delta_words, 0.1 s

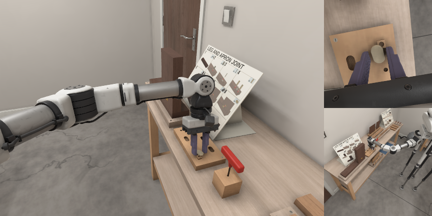R 121 469 496, 1 96 -27, -94 -9 -33, 29. Base. Camera 507, -1 52 86, 100 2 0

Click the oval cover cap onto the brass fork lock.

R right 0 tipaway 0 close 17
